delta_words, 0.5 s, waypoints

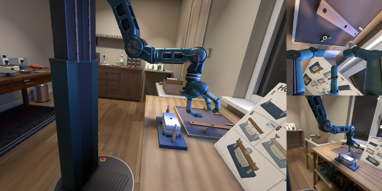R 300 209 529, 59 78 -21, 80 -60 0, 50, tips 0 -34 140, 29 17 138, -28 16 138. Base. Camera 309, 3 29 96, 100 -9 0

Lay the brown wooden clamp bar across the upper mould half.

R right 30 up 1 away 14 tipnear 23 ccw 34 tipleft 9 open 1t500500499i500500500m499500500 B500500500
